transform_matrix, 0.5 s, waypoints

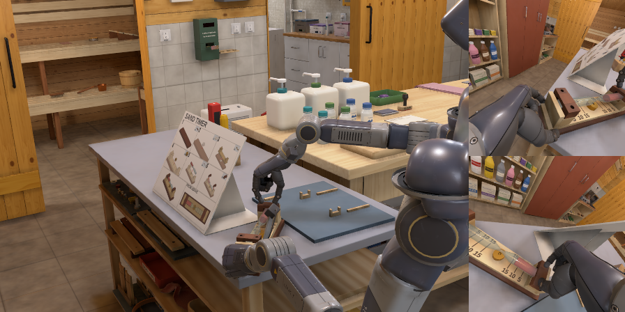R 619 -303 895, 1 0 -100, 97 24 1, 12, tips 14 27 124, 15 65 125, 6 43 75, -10 40 66, -22 39 60. L 563 -76 826, 18 -75 -64, -97 -23 0, 35, tips 16 -13 124, 15 -80 125, 6 -45 63, -11 -43 56, -22 -42 51. Base. Camera -52 979 1494, 49 -82 -31, -86 -50 -5
right matrix: -0.240 0.971 0.013 0.619 0.971 0.240 -0.003 -0.303 -0.006 0.012 -1.000 0.895; gripper: 0.012; thumb: 0.014 0.027 0.124; index: 0.015 0.065 0.125; middle: 0.006 0.043 0.075; ring: -0.010 0.040 0.066; little: -0.022 0.039 0.060
left matrix: 0.143 -0.974 0.177 0.563 -0.626 -0.227 -0.746 -0.076 0.766 -0.004 -0.643 0.826; gripper: 0.035; thumb: 0.016 -0.013 0.124; index: 0.015 -0.080 0.125; middle: 0.006 -0.045 0.063; ring: -0.011 -0.043 0.056; little: -0.022 -0.042 0.051
base: 0.000 0.000 0.000

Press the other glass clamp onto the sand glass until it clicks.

right matrix: -0.240 0.971 -0.001 0.619 0.971 0.240 0.001 -0.304 0.001 -0.001 -1.000 0.895; gripper: 0.015; thumb: 0.016 0.026 0.125; index: 0.015 0.069 0.126; ring: -0.011 0.040 0.066; little: -0.021 0.039 0.060
left matrix: 0.149 -0.973 0.174 0.564 -0.628 -0.229 -0.744 -0.076 0.764 0.001 -0.645 0.825; gripper: 0.020; thumb: 0.016 -0.032 0.122; index: 0.017 -0.059 0.122; middle: 0.006 -0.046 0.063; ring: -0.011 -0.044 0.056
